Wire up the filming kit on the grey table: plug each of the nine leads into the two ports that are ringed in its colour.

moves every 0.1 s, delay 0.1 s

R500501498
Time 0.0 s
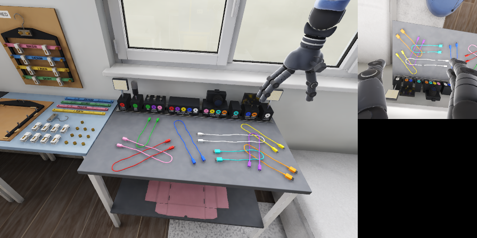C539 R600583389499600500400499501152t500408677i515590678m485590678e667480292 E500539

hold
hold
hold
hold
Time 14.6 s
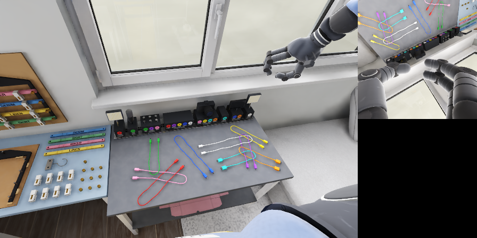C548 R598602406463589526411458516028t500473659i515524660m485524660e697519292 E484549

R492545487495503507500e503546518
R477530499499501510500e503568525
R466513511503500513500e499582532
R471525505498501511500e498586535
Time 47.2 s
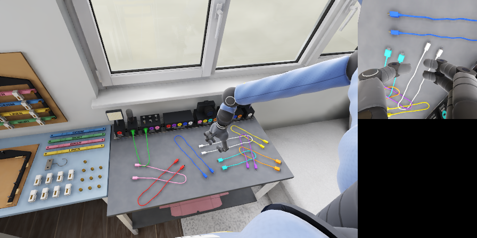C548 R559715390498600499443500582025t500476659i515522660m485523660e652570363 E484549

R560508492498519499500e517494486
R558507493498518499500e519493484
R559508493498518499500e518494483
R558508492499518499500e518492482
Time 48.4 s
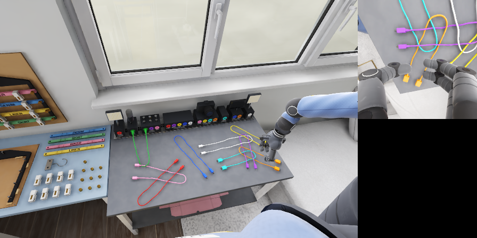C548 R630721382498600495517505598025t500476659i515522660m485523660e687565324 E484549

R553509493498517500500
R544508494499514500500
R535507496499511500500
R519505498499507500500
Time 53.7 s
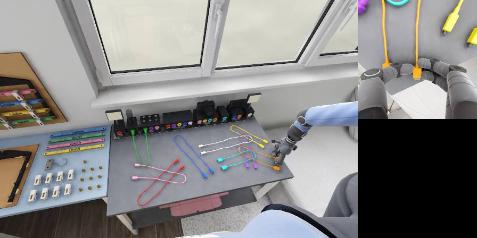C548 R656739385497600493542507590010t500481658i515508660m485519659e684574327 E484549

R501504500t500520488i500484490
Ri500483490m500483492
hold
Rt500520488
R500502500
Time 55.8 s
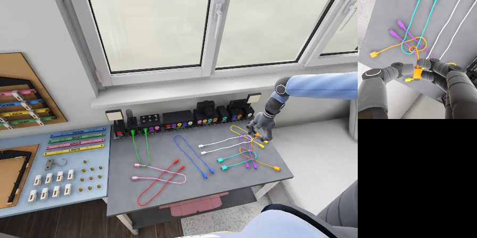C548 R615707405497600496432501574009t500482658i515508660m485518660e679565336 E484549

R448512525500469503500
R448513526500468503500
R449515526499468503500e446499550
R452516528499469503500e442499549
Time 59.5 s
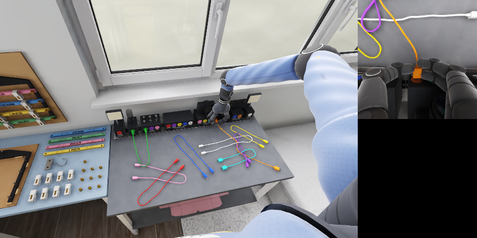C548 R570727445496599490402494482009t500482659i515508661m485518660e625579379 E484549

R498501507
R497501509
R496501511
R495501513
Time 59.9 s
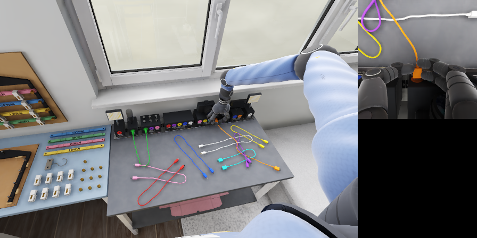C548 R570727445496599490402494482009t500482659i515508661m485518660e624579379 E484549

R495501514
R495501515
R495501515495502499500
R495500514492502499500
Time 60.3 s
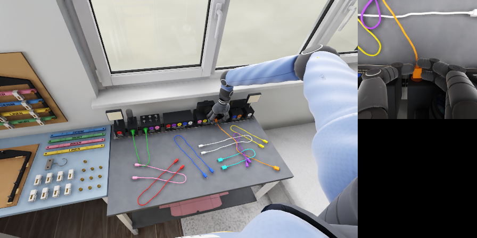C548 R570727447495600493402494480009t500482659i515508661m485518660e624579380 E484549

R494500514494503499500
R495501513497504499500
R496501509497504499500
R498500505
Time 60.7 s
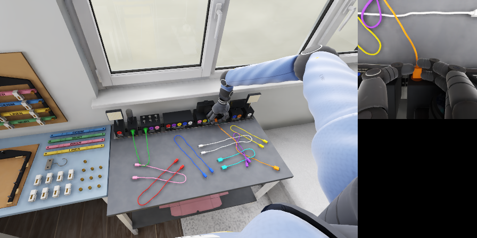C548 R570727447495600493402494479009t500482659i515508661m485518660e625579380 E484549

R497500505496503499500e477486512
hold
hold
hold
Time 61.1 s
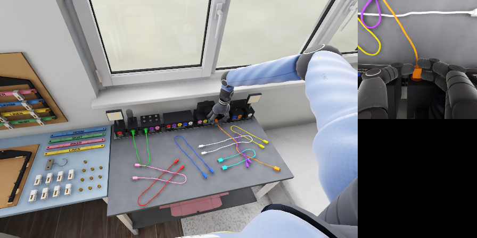C548 R570728446495600493402494480009t500482659i515508661m485518660e625579378 E484549

R496500507
R496500509
R495500510
R495500511496503500500
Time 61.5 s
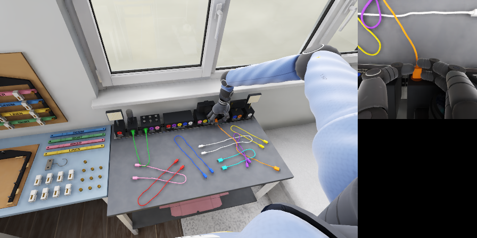C548 R570728446495600493402494480009t500482659i515508661m485518660e625579379 E484549

R496499512492503502500
R496497512488502505500
R496497514486503504500
R496497515486504502500
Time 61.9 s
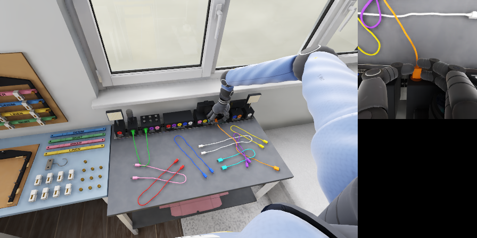C548 R570728447493599490403491478009t500481659i515508661m485517660e623580380 E484549

R495497515490506497500
R496498515494506491500
R496500514499505490500
R494503513503504491500
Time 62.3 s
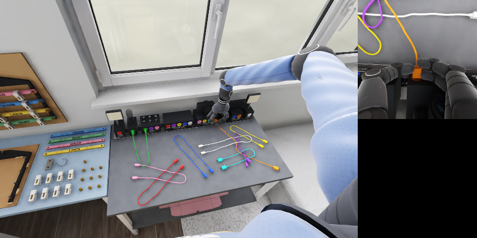C548 R569727447497600492403495478008t500482659i515507661m485518660e622579381 E484549

R495504513503504495500
R495504513500503501500
R495502515492503503500
R495499516486503503500
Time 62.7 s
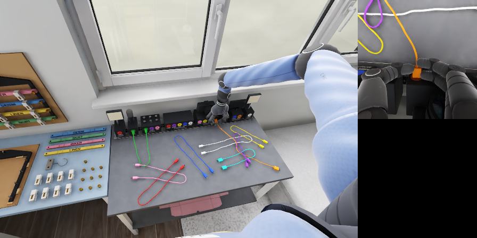C548 R570728448501600499402501480008t500481659i515507660m485517660e625578380 E484549

R493499517490502502500
R494499516494504502500
R497500511495505503500
R499501506496505503500
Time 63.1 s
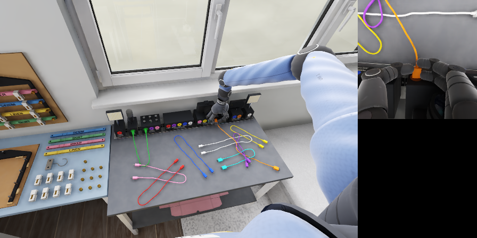C548 R569728447498600493403497478008t500481659i515507660m485517660e623579381 E484549

R499501505496504502500e484487509
hold
R497500506
hold
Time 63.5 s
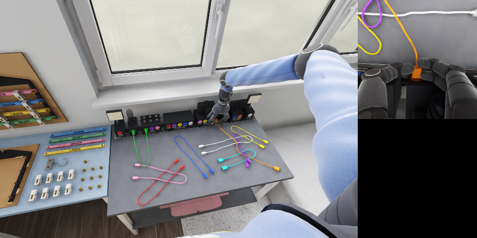C548 R570728446497600494402496479008t500481659i515507660m485517660e624578379 E484549

hold
R499500503
R499500500
hold
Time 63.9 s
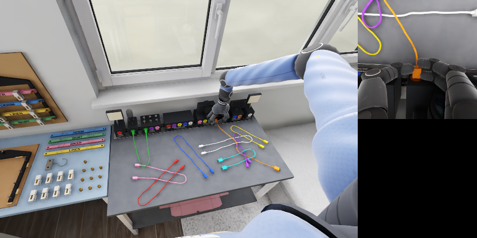C548 R570728446497600494402496479008t500481659i515507661m485517660e625578379 E484549

R500501500
hold
hold
R499501503
R498501506
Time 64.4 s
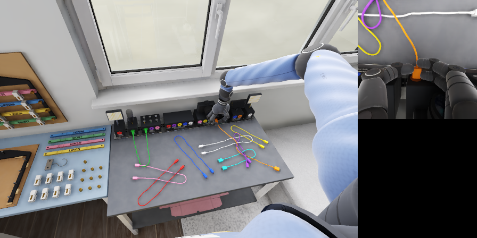C548 R570728445497600493402495479008t500481659i515507661m485517660e625578378 E484549

R498500507
hold
R499501505
R500501503
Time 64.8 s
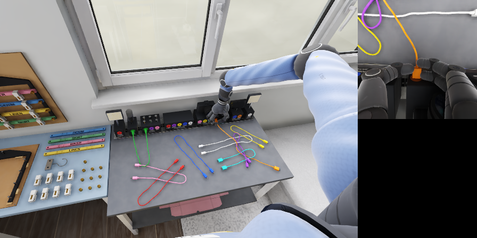C548 R570728446497600493402496479008t500481659i515507661m485517660e624578379 E484549

hold
hold
Rt500522486
Rt500516491i500490493m500488494
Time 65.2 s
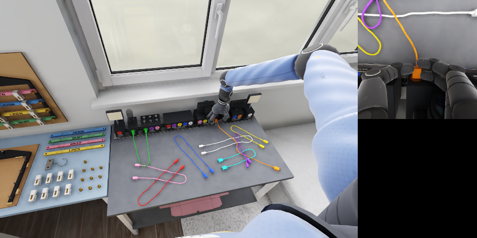C548 R570728446497600493402495479008t500481659i515507661m485517660e625578379 E484549

R499501503t500502496i500506497m500500498
Rt500492500i500515499m500508500
Rt500490501i500517500m500509501
R499500503t500491501i500514501m500509501
Rt500496501m500508501
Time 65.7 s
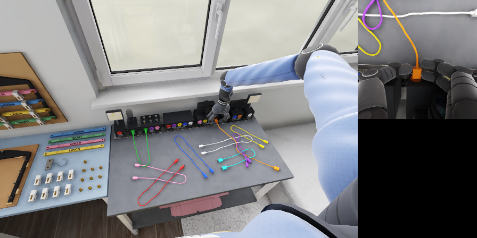C548 R570728446497600493402495479018t500477658i515516659m485520659e625578379 E484549

Rt500499500i500503500m500507501
Rt500501500
hold
hold
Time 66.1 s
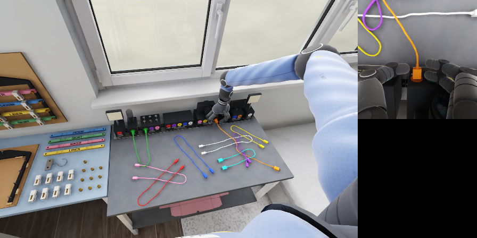C548 R570728445496600492402495480033t500472659i515526660m485528660e625578379 E484549

R498500503m500502500
Rm500501500
R499500502
R499499500
R500492494m500500501
R502485485498502501500
R506481476498505500500m500498500
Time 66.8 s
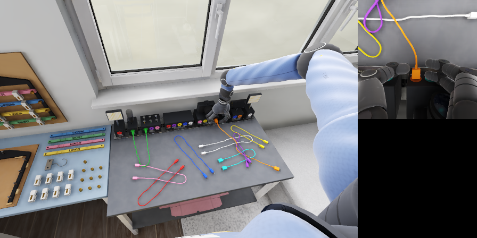C548 R570725443496600491402494481033t500472659i515526660m485529661e626577378 E484549

R508482469499509500500
R514483465500516500500e527479489
R521486462500524499500e533482482
R531491461500530499500e537487477
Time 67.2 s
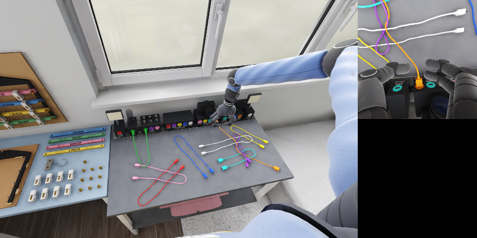C548 R575717430496600492400495498032t500472659i515526660m485527660e641571371 E484549

R540496460500534498500e539491472
R546501459500535498500e538493470
R548502460500536498500e536491469
R548503462499535498500e533491469
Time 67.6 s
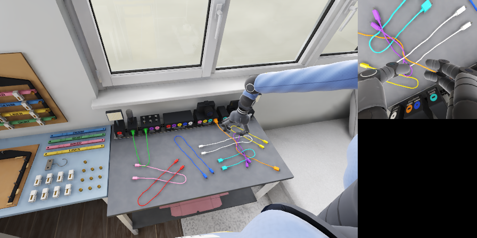C548 R591715414496600496411498545032t500472659i515526660m485527660e661570356 E484549

R548503462499536498500e530492469
R547505462499535498500
R546507462498535498500
R547510462498535498500
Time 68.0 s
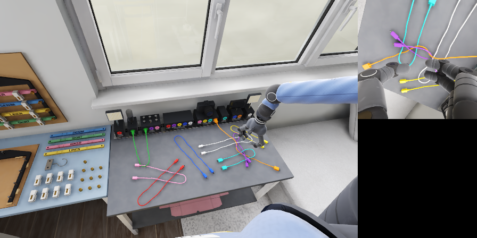C548 R609715400497600498440500580032t500472659i515526660m485527660e677568338 E484549

R548513462497536498500
R547514463497536498500
R546514464497535499500
R545514464498534499500
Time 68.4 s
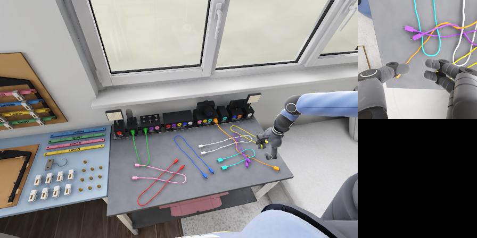C548 R629718385498600496487504599032t500472659i515526660m485527660e687567323 E484549

R542513466498532499500
R535512471497527499500
R526510479498520500500
R513507489499511500500
